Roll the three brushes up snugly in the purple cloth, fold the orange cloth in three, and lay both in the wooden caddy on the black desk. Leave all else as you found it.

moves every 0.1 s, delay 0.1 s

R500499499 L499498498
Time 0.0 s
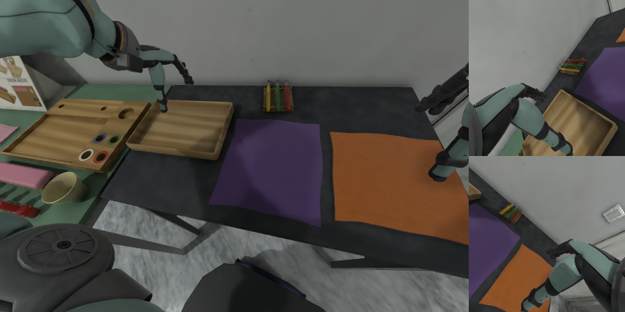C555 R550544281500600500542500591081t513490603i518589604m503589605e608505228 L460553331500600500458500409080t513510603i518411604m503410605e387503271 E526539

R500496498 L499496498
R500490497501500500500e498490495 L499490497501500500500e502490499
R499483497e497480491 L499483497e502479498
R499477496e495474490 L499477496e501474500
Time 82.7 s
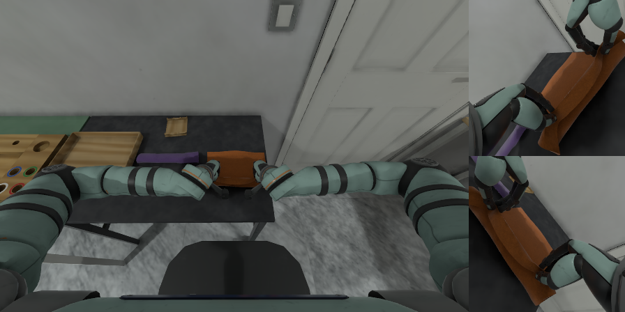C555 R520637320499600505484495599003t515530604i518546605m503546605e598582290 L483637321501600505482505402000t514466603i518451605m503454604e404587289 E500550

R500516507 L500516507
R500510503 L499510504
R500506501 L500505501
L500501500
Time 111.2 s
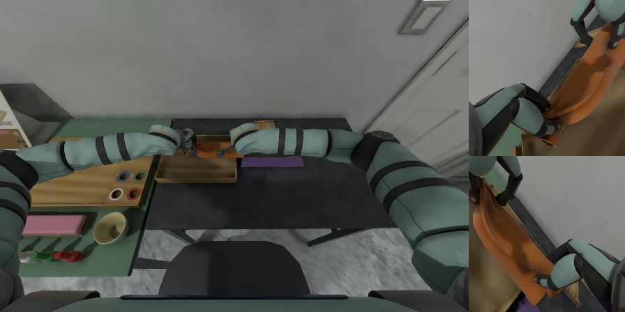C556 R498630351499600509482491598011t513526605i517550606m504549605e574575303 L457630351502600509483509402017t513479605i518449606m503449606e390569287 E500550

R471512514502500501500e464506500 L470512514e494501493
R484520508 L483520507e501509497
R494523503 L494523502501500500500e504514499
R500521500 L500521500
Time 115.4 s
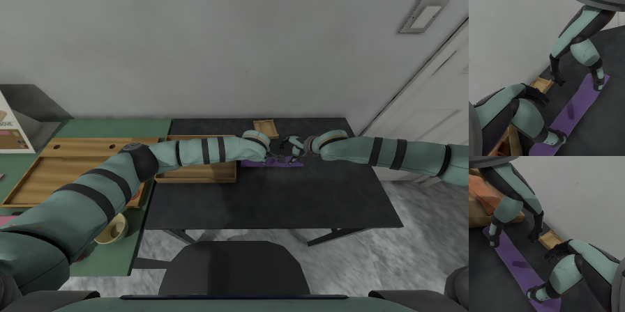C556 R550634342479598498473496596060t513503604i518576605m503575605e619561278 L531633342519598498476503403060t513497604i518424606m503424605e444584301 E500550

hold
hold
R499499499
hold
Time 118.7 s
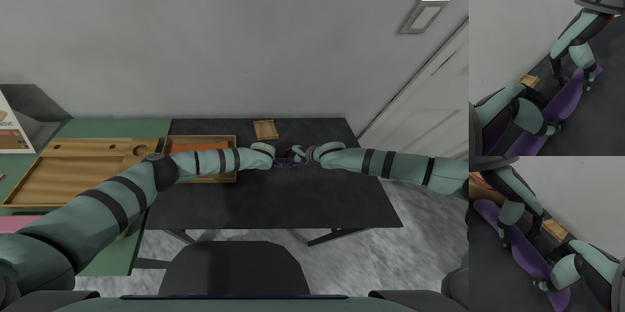C555 R557648344479598498474496596023t513520605i518556606m503556605e617569278 L538648344521598498475504403024t513480605i518443606m503444605e454588298 E500550

Lt500492498i499507498
hold
Ri500496499m500498500 Lm500501500
Rt500503499 Li500504499
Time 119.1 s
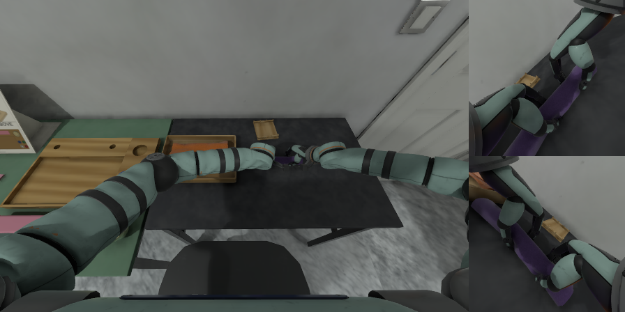C555 R557648344479598498474497596014t513526604i518552605m503554604e617569277 L538648344521598498475503403015t513474603i517447605m503445604e454588297 E500550

Rt500504499i499495499m500498500
R499498499 L499498499t500496499i500504499m500501500
R499494499t500503499i500496499 L499494499i500505499
R499489499 L499488499t500497500i500504500
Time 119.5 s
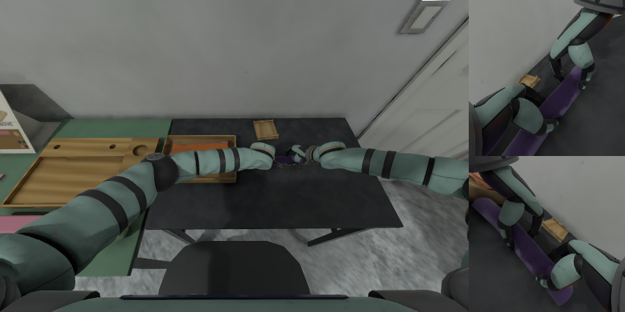C555 R557648344479598498474497596012t513527604i517551605m503552605e617569277 L538648344521598498475503403014t513474603i517448604m503446604e454588297 E500550

R499481499t500501500i500498500 L498481499t500500501i500502500
R498475498t500499500 L497476498m500500501
R494472497i499500500 L494472497t500499500i500502500
R490472496t500499501 L491471496t500498499m500501500
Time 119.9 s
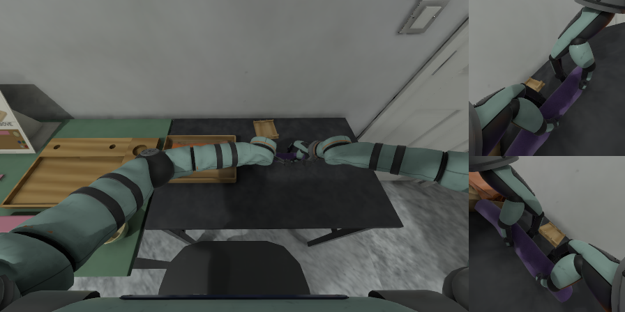C556 R556640343479598498474497596011t513527603i518549605m503552605e619564277 L537640343521598498475503403014t513475604i518449605m503446605e452586299 E500550

R491478496t500499501 L491477496i500503500e489491507
R493485497 L493485497t500497499e493492505
R496492498i501500500 Lt500498500
L499497499t500499500i500502499
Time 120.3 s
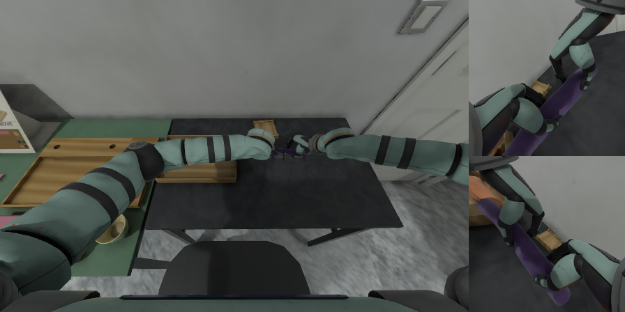C555 R553632343479598498474497596012t513526604i517549605m503552605e620559277 L534632343521598498475504403013t513474604i518450606m503447604e447583302 E500550

Li500501499
Lt500499500m500500501
Rm500500501 Li500501500
hold
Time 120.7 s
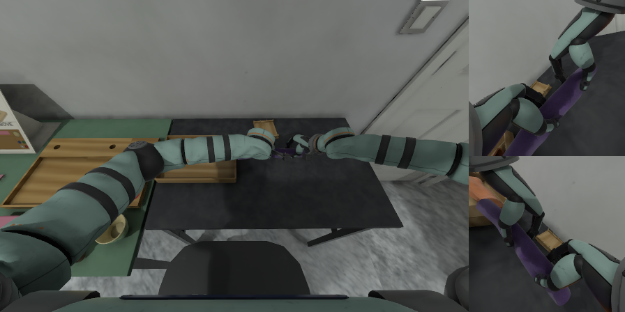C555 R553632343479598498474497596012t513526604i518549605m503552605e620559277 L534632343521598498475503403014t513475604i518449605m503447605e446582302 E500550

Lt500499500
hold
Lm500501500
hold
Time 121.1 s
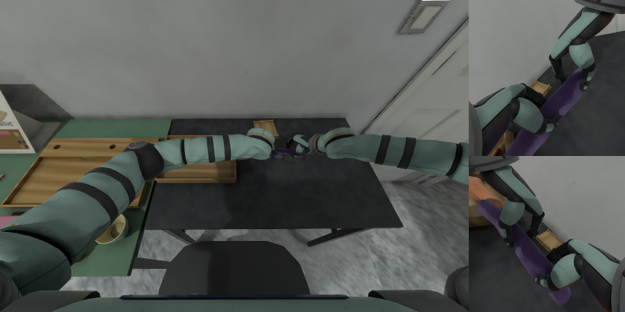C555 R553632343479598498474497596012t513526604i518549605m503552605e620559277 L534632343521598498475503403014t513475605i518449605m503447605e446582302 E500550

R495499499 L495498498
R485498499 L485498498
R472498498e489508513 L473498498
R459499497e482513519 L460499497
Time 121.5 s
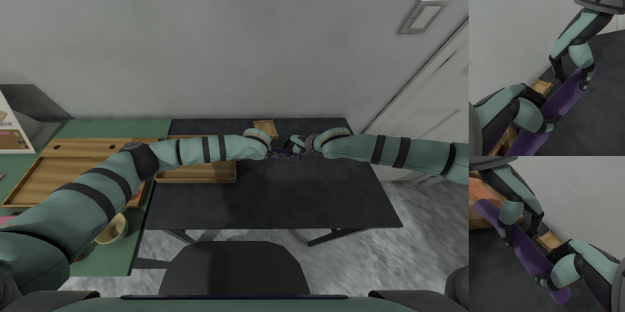C555 R548632343479598498474497596012t513526604i518549605m503552605e618560278 L530632342521598498475503403014t513475605i518449606m503448605e443583302 E500550

R451499496 L451499496
R449498496 L449499496
R450498496 L450499496e454494492
R450499496 L450499497e455491490
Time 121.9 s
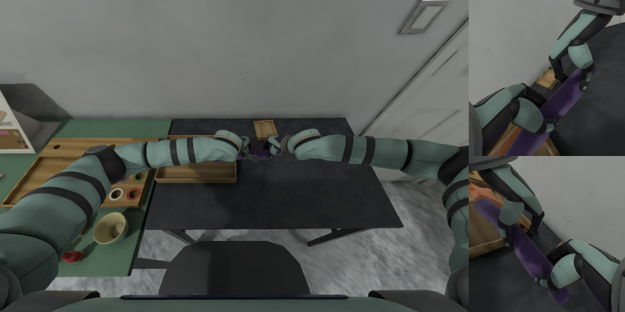C556 R528632341479598497474497596012t513526604i518549605m503552605e610567287 L509632341521598498475504403014t513475605i518449606m503448605e425583300 E500550

R450499496 L450499497e456490486
R450498496 L450499496e457489484
R450498496 L449498496e459487482
R450499496 L449499497e461486480
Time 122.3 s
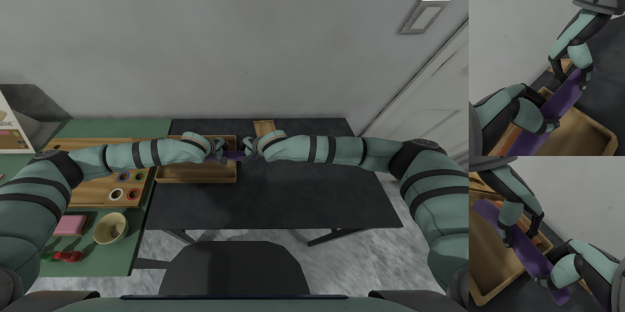C556 R506632340479598497474497596012t513526604i518549605m503552605e594574296 L487632340521598498475504403014t513475605i518449606m503448605e405579294 E500550

R452500496 L452501497e465485479
R456506496 L456506496e471488479
R465512496 L465513496
R482521496 L482521497
